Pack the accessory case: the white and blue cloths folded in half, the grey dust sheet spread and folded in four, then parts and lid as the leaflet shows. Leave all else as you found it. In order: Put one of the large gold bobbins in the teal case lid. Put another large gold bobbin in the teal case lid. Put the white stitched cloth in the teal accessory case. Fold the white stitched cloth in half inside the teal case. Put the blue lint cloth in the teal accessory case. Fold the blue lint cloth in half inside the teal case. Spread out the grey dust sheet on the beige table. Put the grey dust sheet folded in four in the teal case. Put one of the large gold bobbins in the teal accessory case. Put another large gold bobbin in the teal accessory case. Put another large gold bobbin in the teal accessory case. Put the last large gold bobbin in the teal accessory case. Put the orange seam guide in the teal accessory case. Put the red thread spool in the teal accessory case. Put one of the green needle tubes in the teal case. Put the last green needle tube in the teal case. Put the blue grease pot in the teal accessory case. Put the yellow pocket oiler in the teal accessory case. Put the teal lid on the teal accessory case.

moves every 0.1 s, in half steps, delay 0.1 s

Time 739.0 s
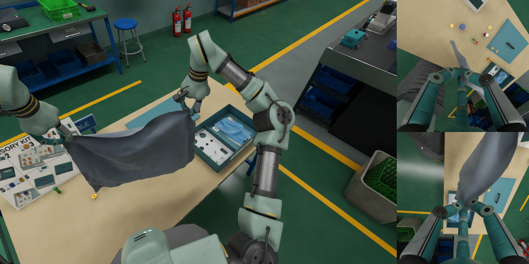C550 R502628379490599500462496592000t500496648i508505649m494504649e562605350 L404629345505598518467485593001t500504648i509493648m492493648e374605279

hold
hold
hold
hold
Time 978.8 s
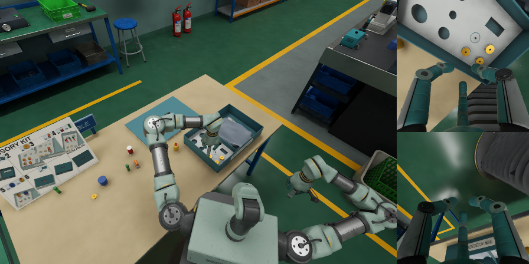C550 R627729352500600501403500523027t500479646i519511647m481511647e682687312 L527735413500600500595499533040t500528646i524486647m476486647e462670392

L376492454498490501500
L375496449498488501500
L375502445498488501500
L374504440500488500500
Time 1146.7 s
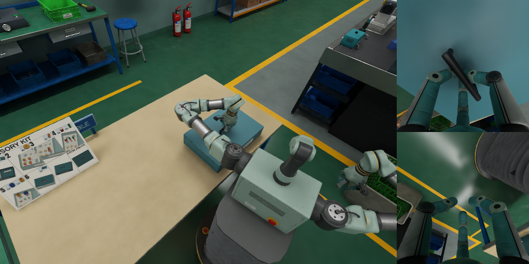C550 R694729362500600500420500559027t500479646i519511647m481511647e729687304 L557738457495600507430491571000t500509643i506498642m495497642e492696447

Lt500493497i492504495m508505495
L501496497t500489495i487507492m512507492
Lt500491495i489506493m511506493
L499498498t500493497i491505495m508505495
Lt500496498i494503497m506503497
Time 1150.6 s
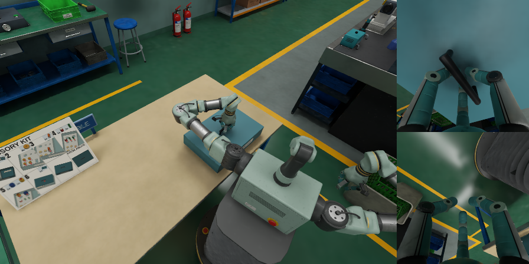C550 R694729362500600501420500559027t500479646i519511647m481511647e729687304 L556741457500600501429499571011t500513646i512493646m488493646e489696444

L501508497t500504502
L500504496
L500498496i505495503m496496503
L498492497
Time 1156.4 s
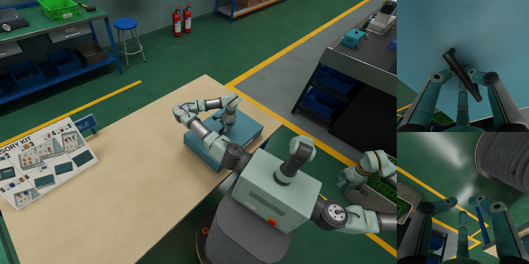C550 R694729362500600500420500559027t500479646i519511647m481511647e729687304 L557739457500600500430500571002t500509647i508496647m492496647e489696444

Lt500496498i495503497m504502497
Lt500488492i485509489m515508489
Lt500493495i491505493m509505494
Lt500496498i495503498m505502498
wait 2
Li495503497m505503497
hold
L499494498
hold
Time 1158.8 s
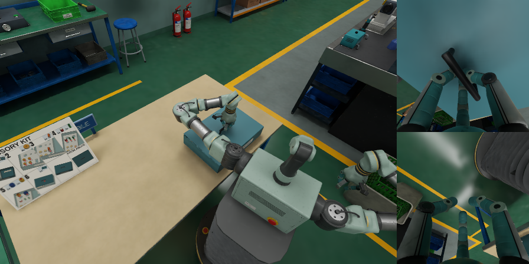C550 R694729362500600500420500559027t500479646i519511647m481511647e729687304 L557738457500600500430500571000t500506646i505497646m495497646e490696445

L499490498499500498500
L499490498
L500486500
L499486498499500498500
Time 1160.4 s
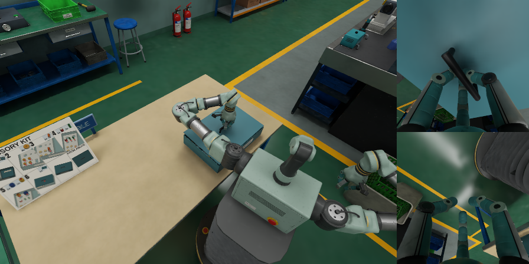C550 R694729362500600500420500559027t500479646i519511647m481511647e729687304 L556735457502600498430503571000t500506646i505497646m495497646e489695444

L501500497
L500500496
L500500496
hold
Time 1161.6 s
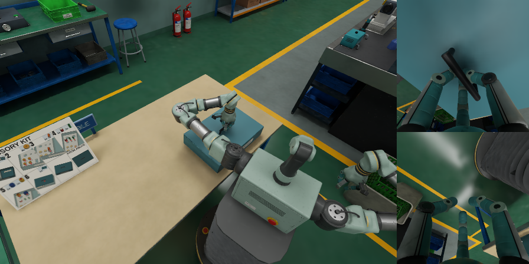C550 R694729362500600500420500559027t500479646i519511647m481511647e729687304 L557738457502600498430503571000t500506646i505497646m495497646e489696444

L501500497
L501500497
L499500498
L499502498
L499504498
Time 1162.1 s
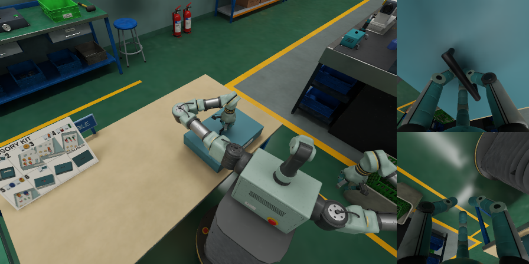C550 R694729362500600500420500559027t500479646i519511647m481511647e729687304 L557739457502600498430503571000t500506646i505497646m495497646e489696444

hold
L499502498
hold
hold
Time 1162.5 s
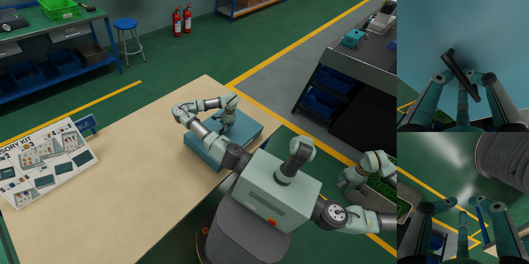C550 R694729362500600500420500559027t500479646i519511647m481511647e729687304 L557740457502600498430503571000t500506646i505497646m495497646e489696444

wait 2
L499500498
L499502498
L499504498501500502500
L501504497
L501508497
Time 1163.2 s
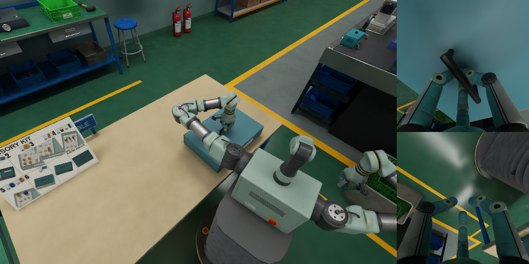C550 R694729362500600500420500559027t500479646i519511647m481511647e729687304 L557740457502600498430503571000t500506646i505497646m495497646e488696444

L501510497
hold
L498510497501500502500t500473480
L498514497
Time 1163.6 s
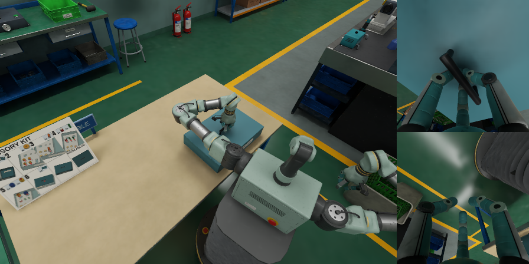C550 R694729362500600501420500559027t500479646i519511647m481511647e729687304 L557741457501600499429502571000t500506646i505497646m495497646e489697444

L499516498
L499520498
L499522498
L499524498498502501500
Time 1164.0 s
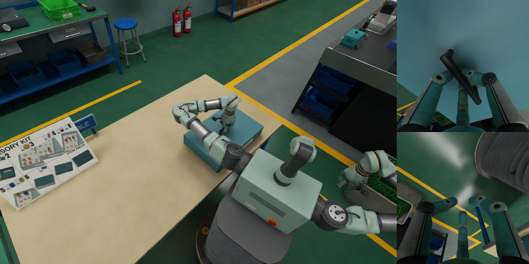C550 R694729362500600501420500559027t500479646i519511647m481511647e729687304 L557741457501600500429500571000t500506646i505497646m495497646e489697444

hold
hold
L499524498498500501500
hold
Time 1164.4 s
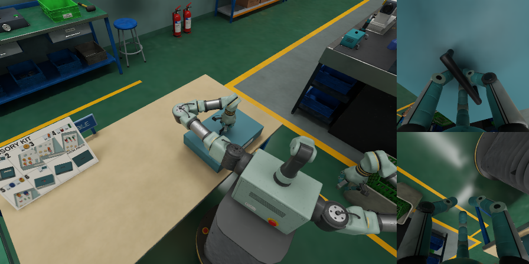C550 R694729362500600501420500559027t500479646i519511647m481511647e729687304 L557741457500600500430500571000t500506646i505497646m495497646e489697444

hold
hold
Lt500477484i471517474m528516474
L499522498t500496494i490506490m509505490
L498516497t500519500i515491500m485491500
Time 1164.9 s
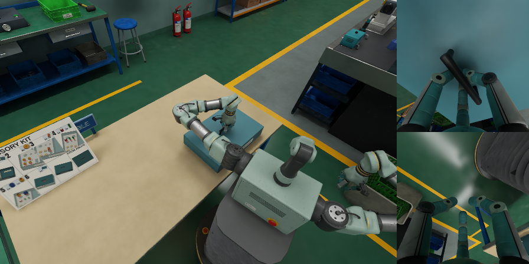C550 R694729362500600501420500559027t500479646i519511647m481511647e729687304 L557741457500600501429500571000t500506645i505497645m495497645e489697444

L498508497t500524502i524486502m476486502
L498496497t500526504i524486504m477486504
L498490497t500526504i523487504m478487504
L500490496t500520502i517490502m484490502
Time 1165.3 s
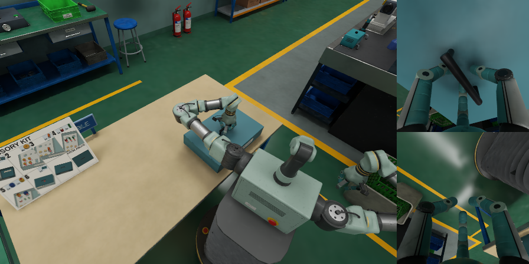C550 R694729362500600500420500559027t500479646i519511647m481511647e729687304 L557741457500600500429500571038t500528645i523487645m477487645e489697444

Lt500513501i513492501m488493501
L501492497t500498500i504497500m494497500
Lt500492500i496502500m503502500
Lt500492500i493504500m506504500
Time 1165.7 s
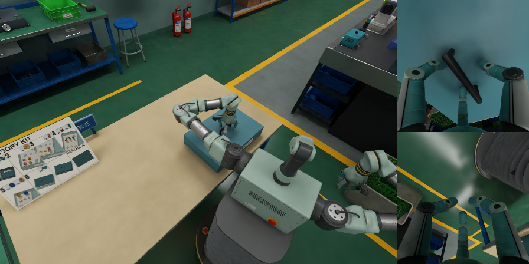C550 R694729362500600500420500559027t500479646i519511647m481511647e729687304 L557740457500600500430500571067t500540647i536479647m464479647e490697445

Lm506504500
hold
Lt500499500m502501500
hold
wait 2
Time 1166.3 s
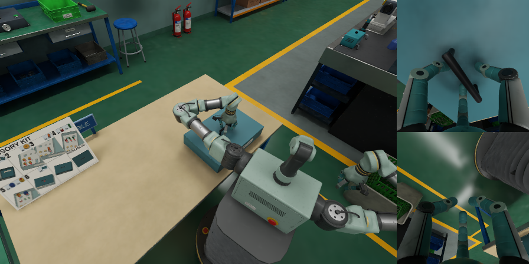C550 R694729362500600500420500559027t500479646i519511647m481511647e729687304 L557740457500600500430500571052t500534647i530483647m470483647e490697445

hold
Lt500509500i507496500m493496500
L499494498t500517500i514492500m485491500
L498486497t500522500i519489500m481489500
L499476498
L501466497
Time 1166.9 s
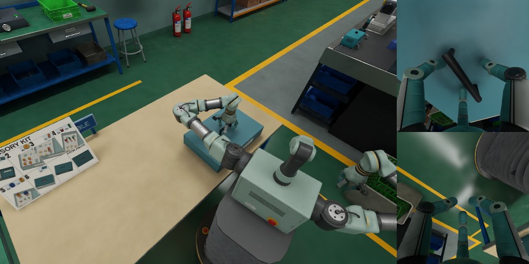C550 R694729362500600500420500559027t500479646i519511647m481511647e729687304 L557739457500600500430500571082t500550647i542476647m458476647e490696445

L501460497
L500456496
L497454495m499499500
L494452490
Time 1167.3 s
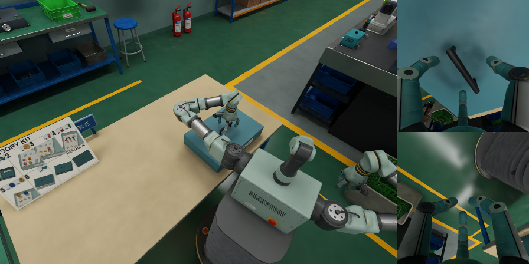C550 R694729362500600500420500559027t500479646i519511647m481511647e729687304 L557733457500600500430500571099t500558647i550471647m451472647e491695446

L488450481
L481446470
L471442459
L467440452
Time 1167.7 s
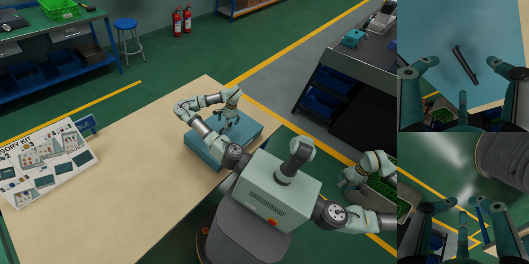C550 R694729362500600500420500559027t500479646i519511647m481511647e729687304 L555725455500600500430500571099t500558647i550471647m450471647e491693446

L465440449
L469444451
L473452458
L481466470
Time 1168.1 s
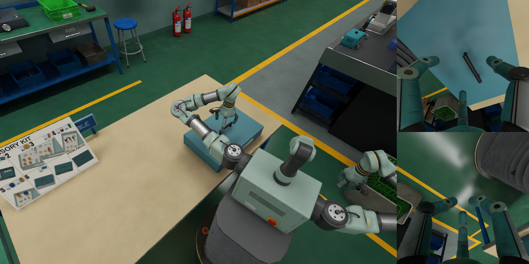C550 R694729362500600500420500559027t500479646i519511647m481511647e729687304 L550716447500600500430500571099t500558647i550471647m450471647e488690443

L488480481
hold
hold
hold
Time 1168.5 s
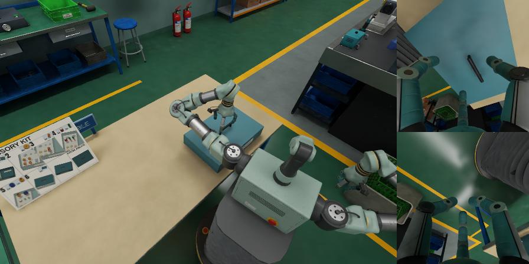C550 R694729362500600500420500559027t500479646i519511647m481511647e729687304 L547711443500600500430500571099t500558647i550471647m450471647e487688442

hold
hold
hold
hold
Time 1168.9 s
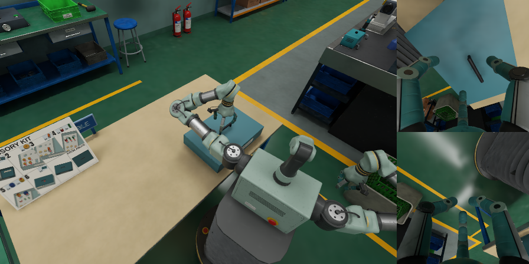C550 R694729362500600500420500559027t500479646i519511647m481511647e729687304 L547711443500600500430500571099t500558647i550471647m450471647e487688442

hold
hold
hold
hold
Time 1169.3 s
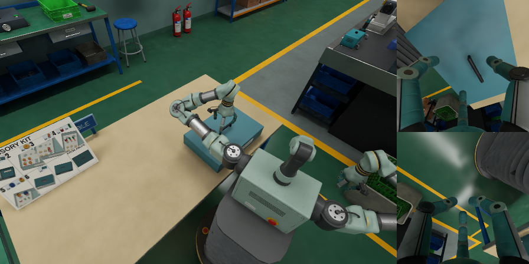C550 R694729362500600500420500559027t500479646i519511647m481511647e729687304 L547711443500600500430500571099t500558647i550471647m450471647e487688442

done
